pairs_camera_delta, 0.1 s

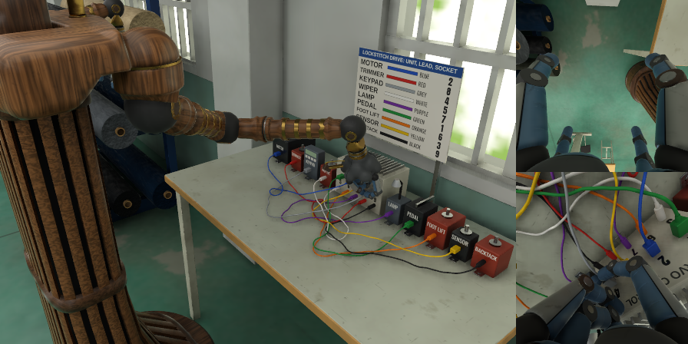R 373 77 1508, 30 74 60, 75 -57 33, 0, tips 0 32 125, 9 -6 162, -1 -29 69, -9 -5 163. L -572 -405 1881, 2 89 45, 99 4 -13, 195, tips 0 110 179, 110 0 179, 0 -110 179, -110 0 179. Base. Camera 1640, -2 -89 -45

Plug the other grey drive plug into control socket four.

R: position x=-1 y=+1 z=-1 rotation rx=+0.0 ry=+0.0 rz=+0.1 thumb thumb_x=+0 thumb_y=+0 thumb_z=-1 index index_x=-5 index_y=+1 index_z=-3 middle middle_x=+1 middle_y=+3 middle_z=-10 ring ring_x=+5 ring_y=+1 ring_z=-4 | L: position x=+0 y=+0 z=+0 | base forward=+0 left=+0 turn_left=+0.0
